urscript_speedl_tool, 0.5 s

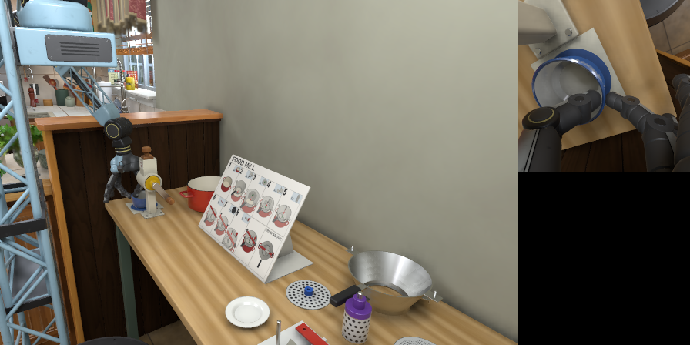R -518 535 1330, 10 99 1, -99 10 -10, 3, tips 0 -15 175, 30 96 176, 0 11 177, -30 95 176. Camera 592, 1 30 95, 100 -3 0

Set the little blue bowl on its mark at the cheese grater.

speedl(in_tool([-0.048, -0.031, -0.173, 0.00, 0.00, 0.00]), a=5)
rq_move(196)
set_thumb([0.000, -0.028, 0.003])
set_index([0.000, 0.054, -0.035])
set_middle([0.000, 0.031, 0.003])
set_ring([0.000, 0.052, -0.031])
